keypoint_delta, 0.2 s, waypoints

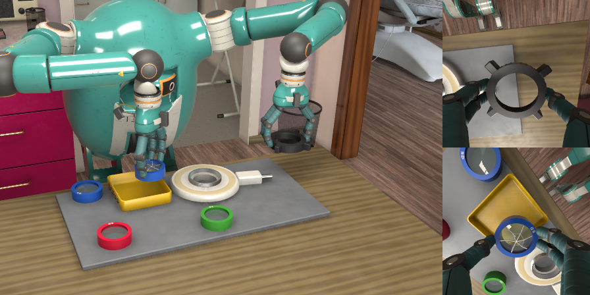R -144 629 1218, 1 100 0, 25 -1 97, 63, tips 0 -41 145, 12 39 146, -12 39 147. L 187 616 1356, 0 100 0, 97 0 26, 84, tips 0 52 145, 12 -48 147, -12 -49 146. Base. Camera 719, 1 43 90, 100 -3 0

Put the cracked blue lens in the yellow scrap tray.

R477501491503500515493500486t500514498i500488498m500488498 L500500500486499496514500504t500463494i500530496m500531496 B500500500
